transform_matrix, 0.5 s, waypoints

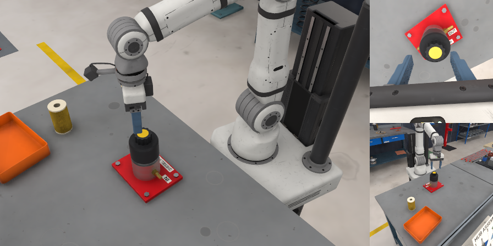R 439 -12 222, 1 0 -100, -27 -96 0, 64. Base. Camera 641 642 846, -33 -65 -69, -89 46 0
matrix: 0.964 -0.265 0.010 0.439 -0.265 -0.964 -0.002 -0.012 0.010 0.000 -1.000 0.222; gripper: 0.064
base: 0.000 0.000 0.000

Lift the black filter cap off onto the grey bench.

matrix: 0.961 -0.277 0.009 0.423 -0.277 -0.961 -0.006 -0.016 0.010 0.003 -1.000 0.199; gripper: 0.078
